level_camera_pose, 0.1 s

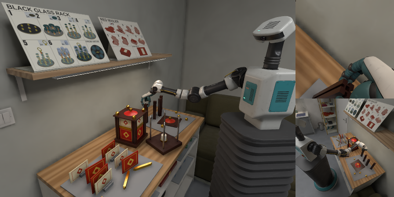R -13 545 1373, 0 100 0, -91 0 42, 22, tips 15 30 124, 23 67 125, 7 67 125, -9 40 58, -21 41 53. Base. Camera 724, 0 33 94, 100 0 0
R497636593500600500409500542022t500500500i500500500m500500500r500500500l500500500 B500500500

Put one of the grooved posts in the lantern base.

R497635593500600500409500542007t502522492i499488497m499488496r499501499
